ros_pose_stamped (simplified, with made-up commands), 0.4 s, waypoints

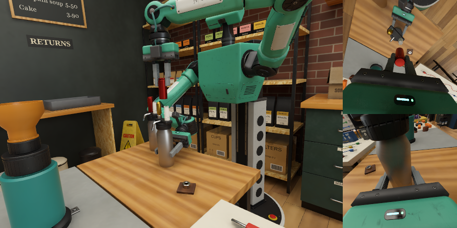R 595 181 53, 87 42 -26, 44 -90 0, 60. L 605 221 315, 1 -1 -100, -61 79 -1, 27. Base. Camera 908 788 323, -49 -85 -18, -86 51 -6
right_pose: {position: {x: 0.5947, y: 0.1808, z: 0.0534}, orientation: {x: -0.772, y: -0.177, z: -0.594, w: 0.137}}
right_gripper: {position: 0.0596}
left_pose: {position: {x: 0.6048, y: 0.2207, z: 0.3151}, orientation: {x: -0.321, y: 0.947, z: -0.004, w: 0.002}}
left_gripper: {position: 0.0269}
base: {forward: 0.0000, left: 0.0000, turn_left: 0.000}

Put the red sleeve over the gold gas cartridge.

right_pose: {position: {x: 0.5948, y: 0.1808, z: 0.0533}, orientation: {x: -0.773, y: -0.177, z: -0.594, w: 0.138}}
right_gripper: {position: 0.0483}
left_pose: {position: {x: 0.5881, y: 0.1749, z: 0.3177}, orientation: {x: -0.687, y: 0.727, z: -0.005, w: 0.000}}
left_gripper: {position: 0.0163}
base: {forward: 0.0001, left: -0.0001, turn_left: 0.000}
